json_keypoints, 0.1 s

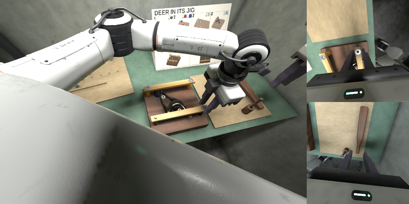R 630 -298 163, 0 0 -100, 61 -79 0, 44. L 428 -61 115, 0 0 -100, -80 -60 0, 31. Base. Head 25 59. Camera 131 29 540, 46 22 -86, 42 -91 0
{"right": {"points": [629.8, -297.3, 283.0, 609.9, -272.5, 162.9, 649.2, -323.1, 163.1]}, "left": {"points": [428.6, -60.4, 235.4, 408.1, -75.8, 115.5, 448.8, -45.2, 115.4]}, "base": [0.0, 0.0, 0.000], "head": [0.436, 1.034]}

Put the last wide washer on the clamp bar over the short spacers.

{"right": {"points": [629.7, -297.4, 282.7, 609.9, -272.7, 162.6, 649.1, -323.2, 162.7]}, "left": {"points": [428.6, -60.2, 241.4, 405.3, -77.9, 121.5, 451.6, -43.1, 121.4]}, "base": [0.0, 0.1, 0.000]}
